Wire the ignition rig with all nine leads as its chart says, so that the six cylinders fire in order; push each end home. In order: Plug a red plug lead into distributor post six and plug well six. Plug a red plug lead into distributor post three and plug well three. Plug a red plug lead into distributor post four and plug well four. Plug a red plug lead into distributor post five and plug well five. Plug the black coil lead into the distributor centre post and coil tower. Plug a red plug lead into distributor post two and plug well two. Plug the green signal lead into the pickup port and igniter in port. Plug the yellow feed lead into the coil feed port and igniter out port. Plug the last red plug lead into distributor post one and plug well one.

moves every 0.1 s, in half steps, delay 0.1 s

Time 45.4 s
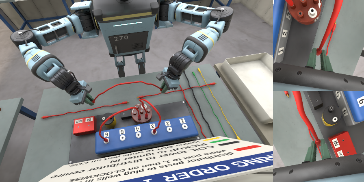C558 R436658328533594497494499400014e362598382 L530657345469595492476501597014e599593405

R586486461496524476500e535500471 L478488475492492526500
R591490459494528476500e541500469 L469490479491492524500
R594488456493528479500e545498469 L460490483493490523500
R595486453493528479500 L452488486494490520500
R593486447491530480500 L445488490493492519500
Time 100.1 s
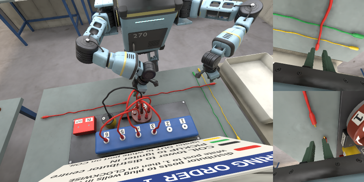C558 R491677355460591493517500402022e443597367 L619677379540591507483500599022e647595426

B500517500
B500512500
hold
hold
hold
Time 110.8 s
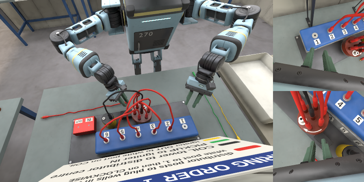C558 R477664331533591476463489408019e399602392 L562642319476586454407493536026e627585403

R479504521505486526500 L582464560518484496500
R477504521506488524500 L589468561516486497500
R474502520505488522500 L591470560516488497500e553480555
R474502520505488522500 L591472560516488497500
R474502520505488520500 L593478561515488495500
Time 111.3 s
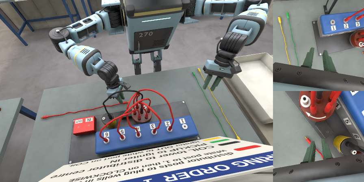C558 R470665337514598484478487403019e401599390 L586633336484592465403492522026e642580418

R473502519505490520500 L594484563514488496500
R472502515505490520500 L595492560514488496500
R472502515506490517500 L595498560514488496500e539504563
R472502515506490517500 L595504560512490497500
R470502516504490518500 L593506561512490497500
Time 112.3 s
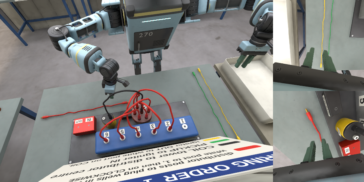C558 R454665345483598492501492400019e400597391 L636636370495599484400495500026e663590453

R470502507504492514500 L578540566510490498500
R470506507504494514500 L572550568510492498500
R471504504502494514500 L568552568507492497500
R473504503503492512500 L562558571507492497500
R474504501503492512500 L559564572508494499500
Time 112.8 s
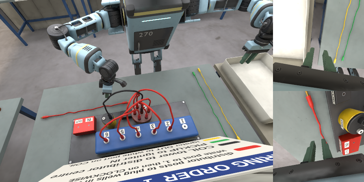C558 R446666346471595493509495400019e399596392 L657649389498600491400497491026e666601471

R474506501503494512500 L556566571508494499500
R474506501503494512500 L555566569508492499500
R474506501502494510500 L553566570508494499500
R476506500502496510500 L550562567507494497500e489530549
R485504500501498506500 L531538541
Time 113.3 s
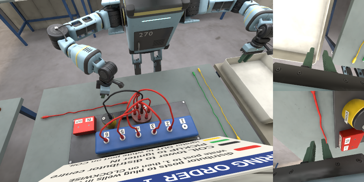C558 R439668347462592494515499401019e398597393 L672667408499600499401499485026e664610486

L509512511
L500500500
hold
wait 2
B500499500
B499496500
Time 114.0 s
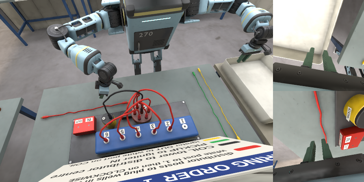C558 R438668347460591494516500401019e398597393 L675670412500600500401500484026e664611487

B498492500
B498488500
B497484500
B496481500
B496477500
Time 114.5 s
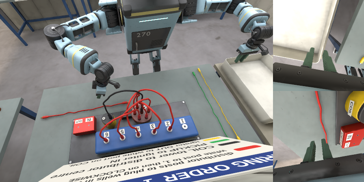C558 R432668347460591494516500401019e391597393 L668670412500600500401500484026e657611488

B495474499
B494471499
B494469500
B494467500
B493465500
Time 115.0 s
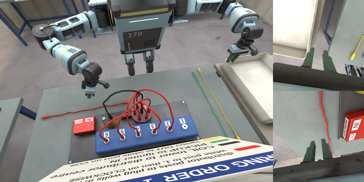C558 R416668347460592494516500401019e374597394 L653670412500600500401500484026e640611488

B493463499
B493462499
B493462500
B493463500
B493463500
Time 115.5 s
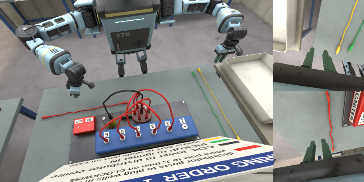C558 R394668348460592494515500401019e353597394 L631670412500600500401500484026e619611488

B493464500
B493465500
B493467499
B494469499
B495472500
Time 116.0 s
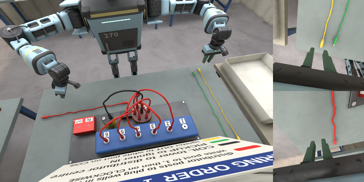C558 R375668349460592494515500401019e334597395 L612670413501600500401500485026e600611489

B495475500
B495478500
B496481500
B497485500
B498489499
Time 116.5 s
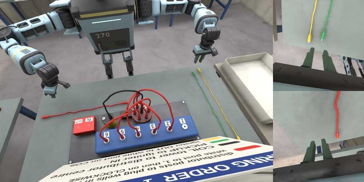C558 R362668350460592494515500401019e322597396 L599670413501600500401501485026e588611489

B499493499
B500496500
hold
hold
hold
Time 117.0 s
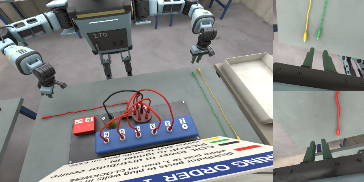C558 R359668350460592494515500401019e320597396 L596670413501600500401500485026e586611489

hold
hold
L505538482
L513576466
L514586463
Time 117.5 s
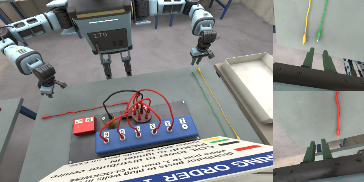C558 R359668350460592494515500401019e320597396 L597678410500600500401500485026e587609484

L512576468500500500500
L506556480
L502534490
L501522497
L500518500
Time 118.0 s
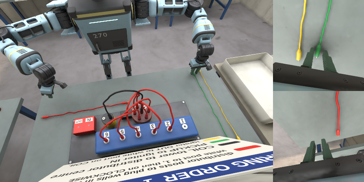C558 R359668350460592494515500401019e320597396 L599692405500600500401500484026e588607474

L500510500
hold
hold
L500504500500500500475
hold
hold
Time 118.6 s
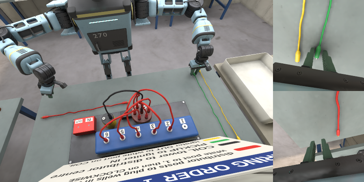C558 R359668350460592494515500401019e320597396 L599693405500600500401500485011e588607474

hold
hold
hold
L503478501500488511500
L502452499502478523500
L497436499502474528500
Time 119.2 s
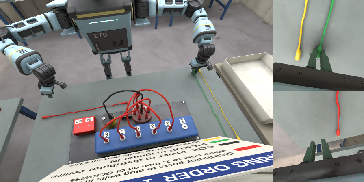C558 R359668350460592494515500401019e320597396 L599688405491600500403491476011e588606475

L496436500503474527500
L497436499503472527500
L497436497503472527500
L497436497502474528500
L497436497502474528500
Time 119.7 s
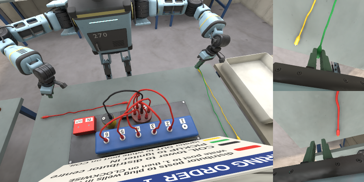C558 R359668350460592494515500401019e320597396 L598670404466594496418469452011e588605476

L497432497501474526500
L494426496503474525500
L491414495503474527500
L489404494502472528500
L486394493502472528500
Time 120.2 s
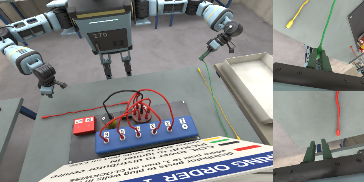C558 R359668350460592494515500401019e320597396 L596648403446583486443452433011e588604477

L484388494502474528500
L479388492502474528500
L472390491502474528500
L465392490502474528500
L460396489502474528500
